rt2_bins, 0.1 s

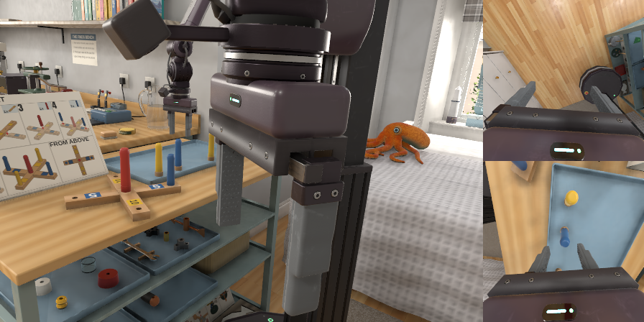R 184 -485 145, 0 0 -100, 69 -73 0, 54. L 375 520 284, 0 1 -100, 0 -100 -1, 110. Base. Camera 487 731 419, -39 -87 -29, -92 39 6

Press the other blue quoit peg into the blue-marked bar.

0 130 128 119 128 128 128 164 128 128 128 128 128 128 0 128 128 128
